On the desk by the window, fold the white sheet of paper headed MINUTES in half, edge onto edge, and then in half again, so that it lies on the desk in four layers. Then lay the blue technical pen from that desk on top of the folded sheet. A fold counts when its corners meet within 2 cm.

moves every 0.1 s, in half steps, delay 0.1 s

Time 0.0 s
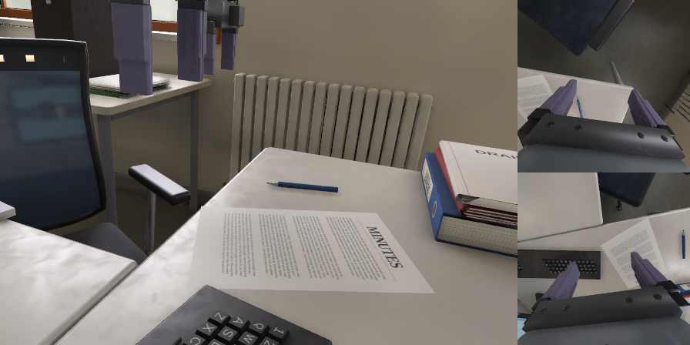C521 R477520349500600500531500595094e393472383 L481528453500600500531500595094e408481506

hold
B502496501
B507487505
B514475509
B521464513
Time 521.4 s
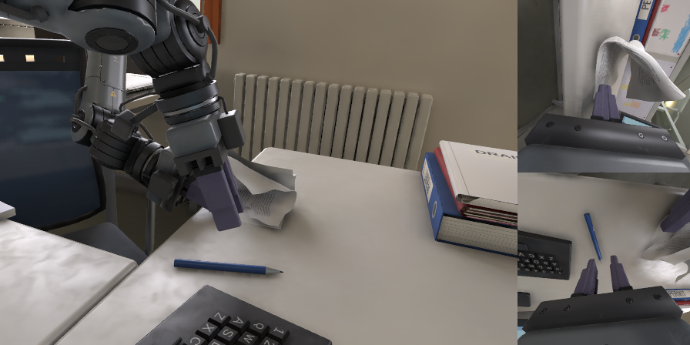C521 R495560354535594498505500600026e402487315 L493573387589534471532406490000e429493457

L462502511
L458502514
L461502513
L469502511
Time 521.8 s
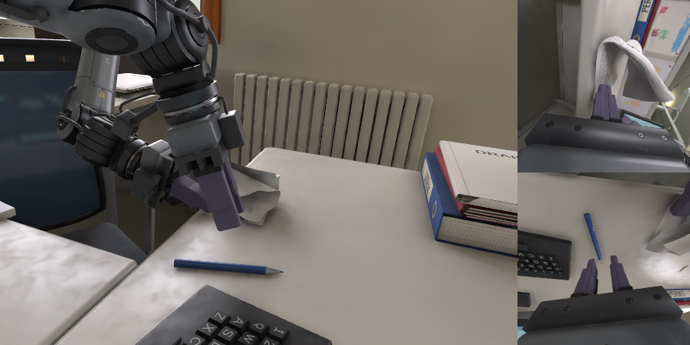C521 R495560354535594498505500600026e402487315 L485573390589534471532406490000e427494460

L477502508
hold
L494502503
hold
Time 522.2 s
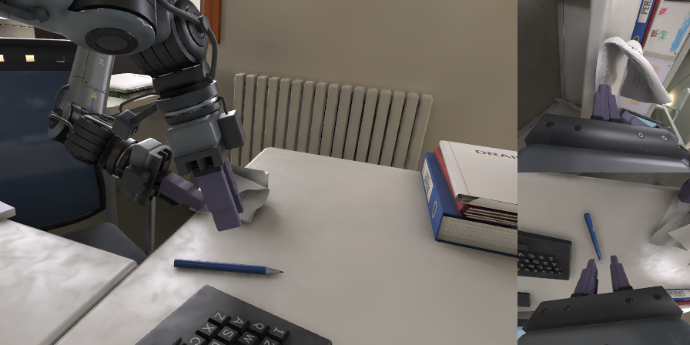C521 R495560354535594498505500600026e402487315 L482573391589534471532406490000e425495462

hold
hold
hold
hold
hold
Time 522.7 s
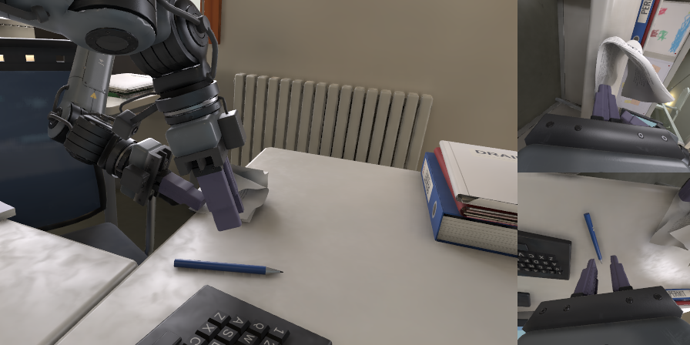C521 R495560354535594498505500600026e402487315 L482573391589534471532406490000e425495462

hold
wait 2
R500502509499486502496
R500504516499470506489
R505506525497454510500
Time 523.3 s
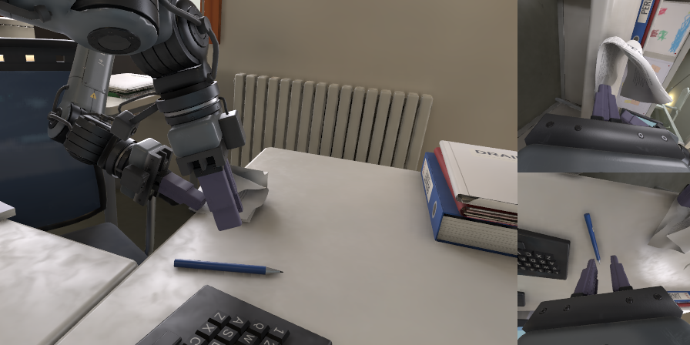C521 R495560356534594500498501600026e403487315 L482573391589534471532406490000e425495462

R504506534496440512486 L500502500
R506506540493434512500
R506508544493432512500
R506512549493430512500
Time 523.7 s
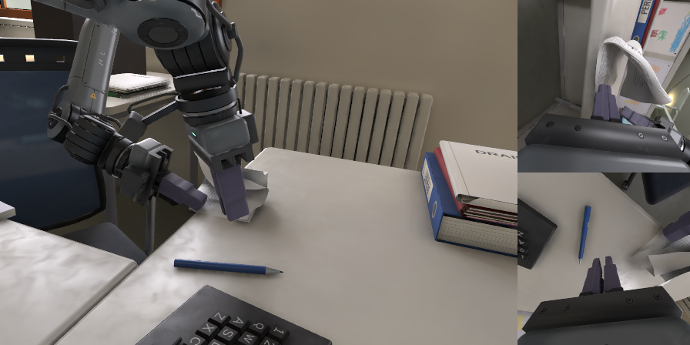C521 R496562363523597509454503589009e412484317 L482573391589534471532406490000e425495462

R506516551492428511491
R506520551493434510500
R504526548493444508500
R503534536494460506500
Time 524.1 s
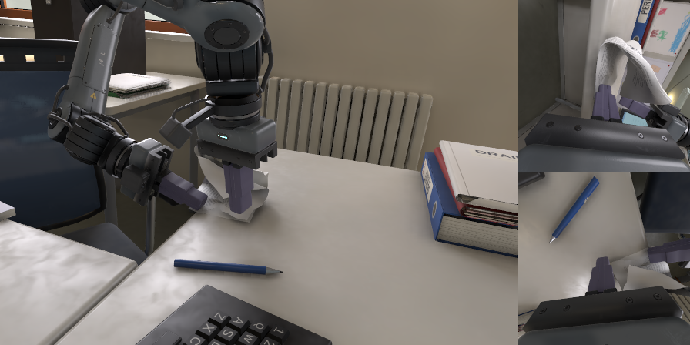C521 R498566374510599513416501554000e427478327 L482573391589534471532406490000e425495462

R505538525494478503500
R503536515495490502500
R500532509496494503500
R501520503497498501500
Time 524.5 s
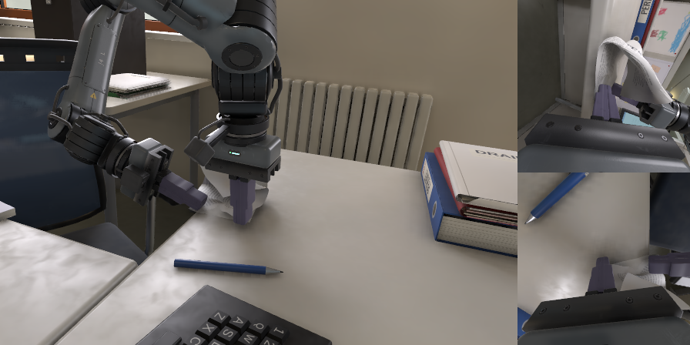C521 R498574379505599510408501540000e434476337 L482573391589534471532406490000e425495462

hold
hold
hold
hold
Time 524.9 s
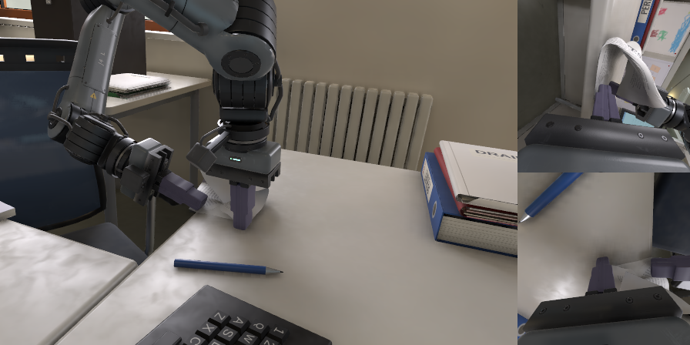C521 R499575380505599509408501539000e435475340 L482573391589534471532406490000e425495462

L499492502
L496482503e522494514
L488474505
L478474506499500502510
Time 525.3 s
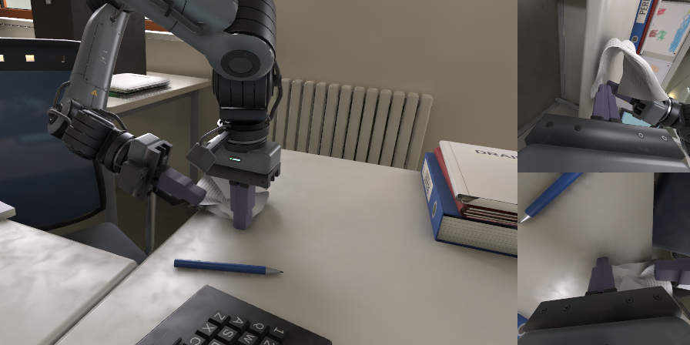C521 R499575380505599509408501539000e435475340 L481570392589534471532406489000e427495463

L464482512501500503507
L454488514501500503519
L450496516501500503500e471512521
L450504516501500503528e459516521
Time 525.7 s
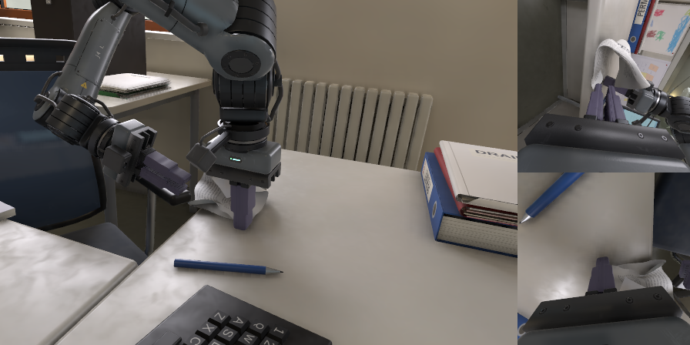C521 R499575379505599509408501539000e435475340 L473567394588536471535407489010e429494468

L455510516e457514516
L462514511500500500540e459512508
L474518506500500500540e463510501
L484518505500500500540e471506498
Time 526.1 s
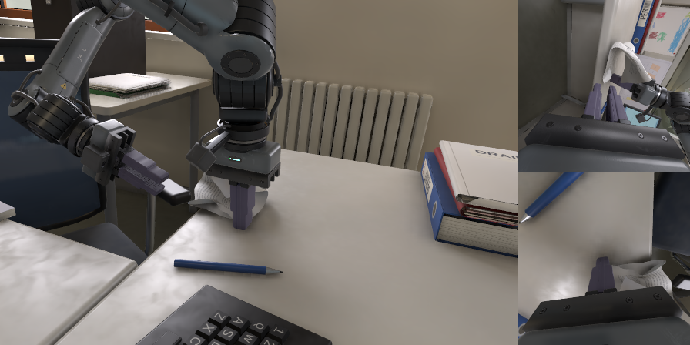C521 R498575380505599509408501539000e435475340 L463569397588537471536407489021e420497472

L494512503500500500528
hold
hold
hold
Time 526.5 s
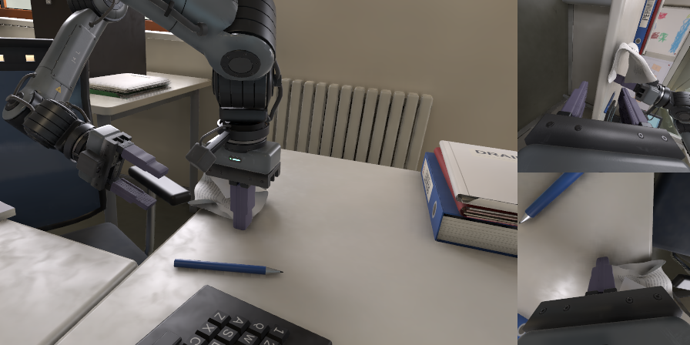C521 R498575380505599509408501539000e435475340 L462571398588537471536407489057e416498471

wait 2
R495500502
R489500503
R481502506
R477502508
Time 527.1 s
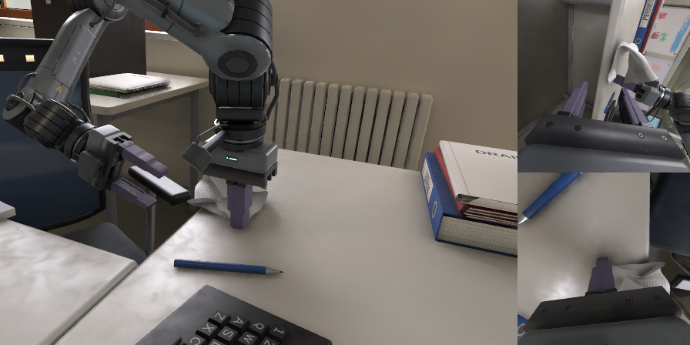C521 R497575380505599509408501539000e434476339 L462571398588537471536407489057e416498472

R480502507
R485502506
R491502504
R495502502
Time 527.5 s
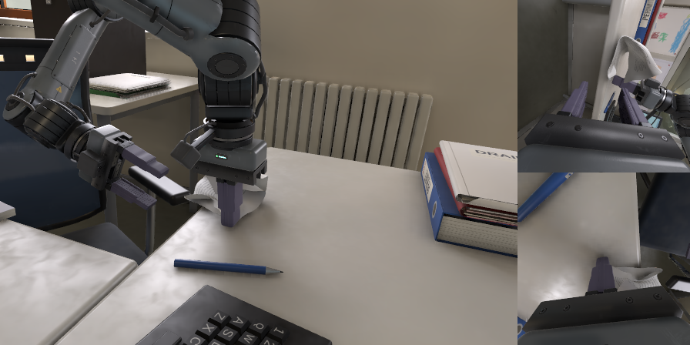C521 R494575381505599509408501539000e431478337 L462571398588537471536407489057e416498472

hold
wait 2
L509504505
L520508509
L535510510
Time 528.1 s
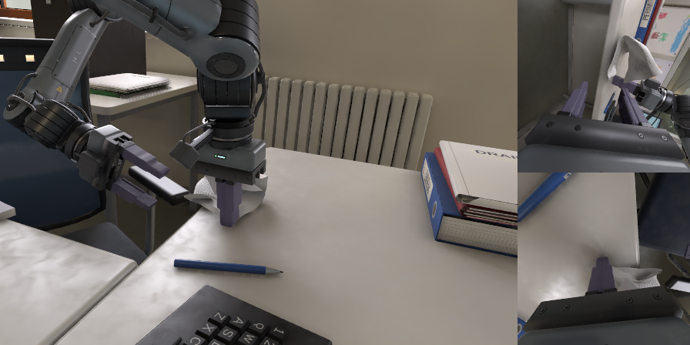C521 R493575381505599509408501539000e431478337 L463572398588538471536407489057e416498472

L546510507
L553508499
L550506491
L541502488
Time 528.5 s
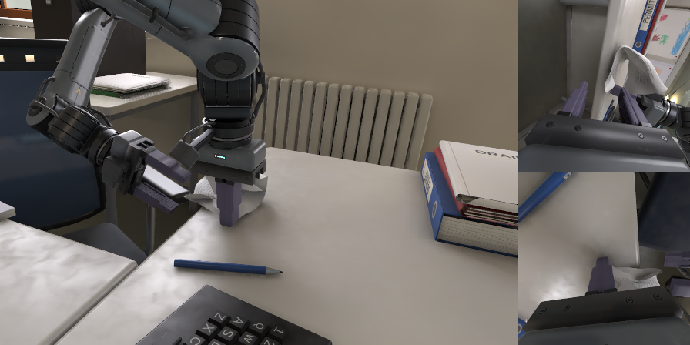C521 R493575381505599509408501539000e431478337 L473574399588537471535407489057e420497472

L527502492
L514500496
hold
hold
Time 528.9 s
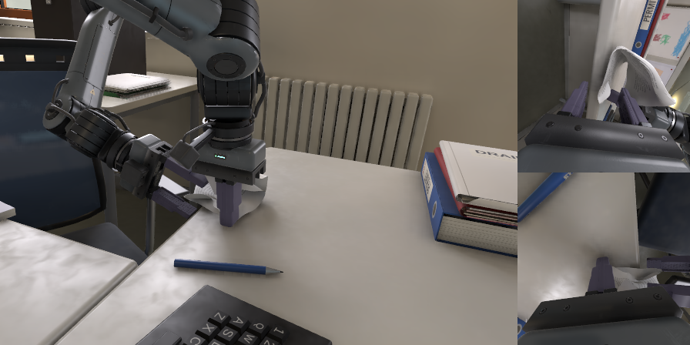C521 R493575381505599509408501539000e431478337 L480574397588537471536407489057e422497470

L497502501500500500460
L498502499500500500460
L498500499500500500460
hold
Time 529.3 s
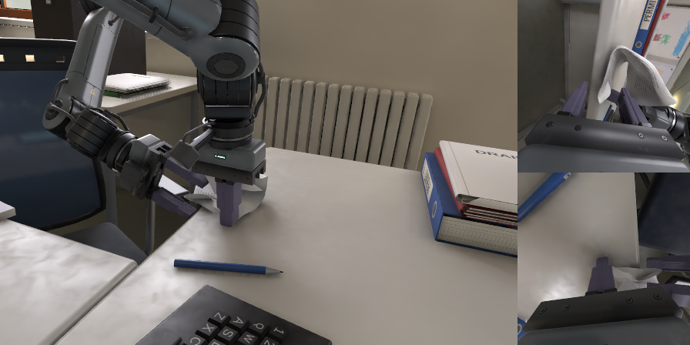C521 R493575381505599509408501539000e431478337 L479574397588537471536407489057e422497470

hold
L499500502500500500460
L499500502500500500466
hold
